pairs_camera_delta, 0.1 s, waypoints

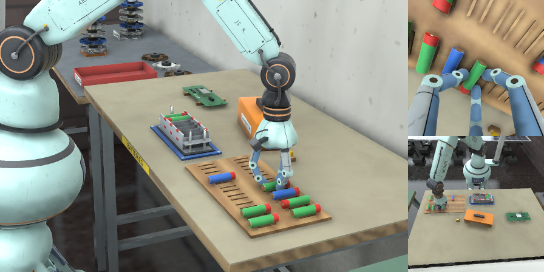R 158 102 1319, 0 94 33, -41 -30 86, 26, tips 0 -23 147, 17 10 147, -17 10 147. Base. Camera 629, 2 -92 -39

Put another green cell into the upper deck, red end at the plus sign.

position x=-2 y=-1 z=+1 rotation rx=+0.4 ry=+0.1 rz=-0.3 grip=-20 thumb thumb_x=+0 thumb_y=+1 thumb_z=-1 index index_x=-6 index_y=-4 index_z=+0 middle middle_x=+7 middle_y=-4 middle_z=+0 | base forward=+0 left=+0 turn_left=+0.0
